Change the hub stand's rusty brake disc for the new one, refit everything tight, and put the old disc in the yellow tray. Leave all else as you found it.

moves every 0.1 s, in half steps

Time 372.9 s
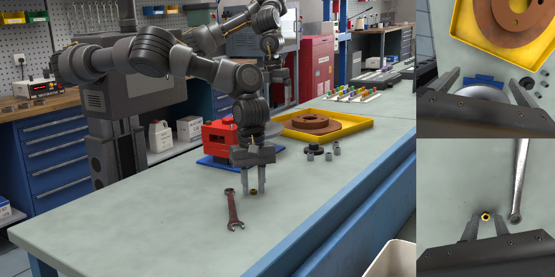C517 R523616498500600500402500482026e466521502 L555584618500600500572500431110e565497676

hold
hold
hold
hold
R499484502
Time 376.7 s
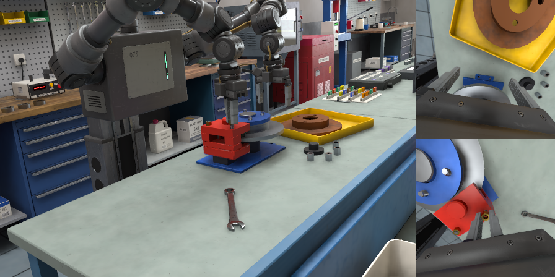C517 R513581547500600500548500412016e462481523 L555584618500600500572500431110e565497676

R500514500
R500512500
R500506500
hold
hold
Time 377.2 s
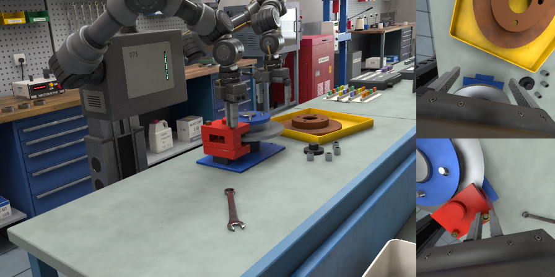C517 R513583547500600500548500412016e463482522 L555584618500600500572500431110e565497676

R500502500500522500500
R500502500500548500500e502506494
R500502500500578500500
R500502500498600499500
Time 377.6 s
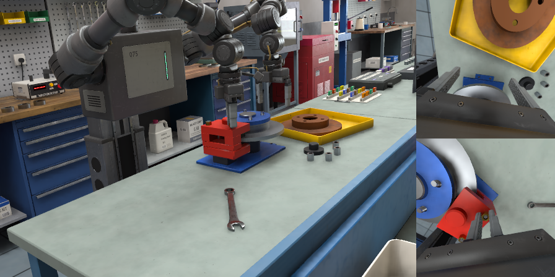C517 R513583547500600500515500401016e463484521 L555584618500600500572500431110e565497676

R500502500500608500500
R500502500500610500500e504520485
R500502500500612500500
R500502500500612500500
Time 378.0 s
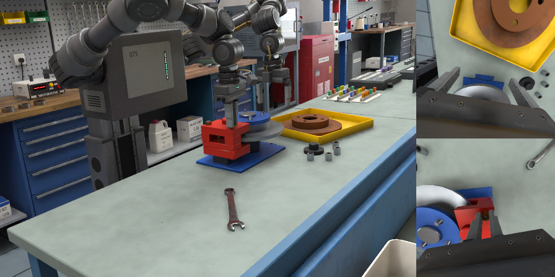C517 R513583547500600500439500421016e464488517 L555584618500600500572500431110e565497676

R500502500500612500500
R500502500500612500500
R500502500500612500500e505520491
R500502500500610500500
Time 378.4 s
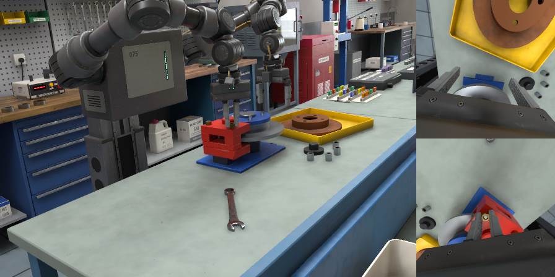C517 R513583547500600500400500492016e464493514 L555584618500600500572500431110e565497676

R500502500500612500500e502508497
R500502500500612500500e502500501
R500502500499612502500e503504500
R500502500500610500500e502500501
